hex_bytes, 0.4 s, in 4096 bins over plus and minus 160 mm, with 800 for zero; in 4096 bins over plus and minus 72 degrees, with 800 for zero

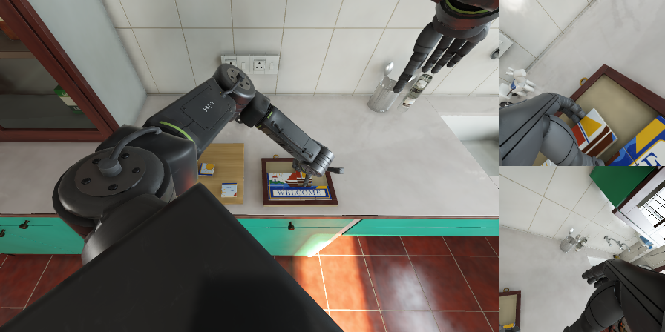R 278 191 324, 0 100 0, 72 0 69, 81, tips 13 -10 103, 18 89 104, 3 90 105, -11 90 102, -24 88 86. L 199 626 391, 0 99 -14, -3 -14 -99, 61, tips 13 -3 104, 20 -76 105, 6 -76 105, -9 -34 53, -18 -33 47. Base. Head 46 55. Camera 658, 0 82 57, 100 0 0

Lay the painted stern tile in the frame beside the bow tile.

7FA7FF7FF8008008000008008008008008008008008008008008008008008008007FF8678198008008003E88008008008008008007FF80C7FF800800800800800800800800800800800
